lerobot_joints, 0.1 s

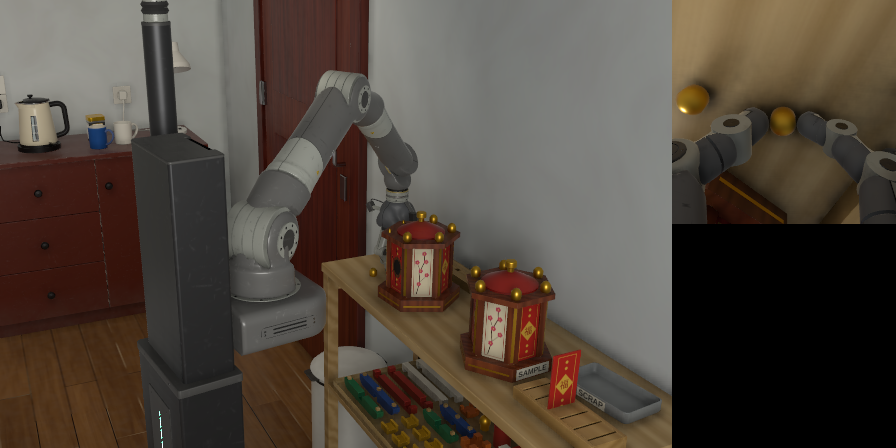R joints -29 51 3 79 -19 59 5, 620 335 25, 0 0 -100, 98 21 0, 22, tips 0 -24 176, 30 94 176, 0 21 178, -30 94 176. Torso joints 746. Base. Camera -559 -1283 826, 49 81 -33, 85 -52 0
{"j1.pos": -29.2, "j2.pos": 51.3, "j3.pos": 2.8, "j4.pos": 78.6, "j5.pos": -18.7, "j6.pos": 58.9, "j7.pos": 4.6, "grip.pos": 14, "thumb_x.pos": 0.0, "thumb_y.pos": -24.4, "thumb_z.pos": 175.8, "index_x.pos": 30.3, "index_y.pos": 94.1, "index_z.pos": 176.1, "middle_x.pos": 0.0, "middle_y.pos": 20.7, "middle_z.pos": 178.4, "ring_x.pos": -30.3, "ring_y.pos": 94.1, "ring_z.pos": 176.1, "t1.pos": 746.1, "forward.pos": 0.0, "left.pos": 0.0, "turn_left.pos": 0.0}

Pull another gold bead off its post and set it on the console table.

{"j1.pos": -29.2, "j2.pos": 50.2, "j3.pos": 2.7, "j4.pos": 78.7, "j5.pos": -19.0, "j6.pos": 60.0, "j7.pos": 4.3, "grip.pos": 25, "thumb_x.pos": 0.0, "thumb_y.pos": -31.6, "thumb_z.pos": 175.8, "index_x.pos": 30.3, "index_y.pos": 110.1, "index_z.pos": 167.1, "middle_x.pos": 0.0, "middle_y.pos": 30.7, "middle_z.pos": 178.4, "ring_x.pos": -30.3, "ring_y.pos": 110.1, "ring_z.pos": 167.1, "t1.pos": 746.2, "forward.pos": 0.0, "left.pos": 0.0, "turn_left.pos": 0.0}
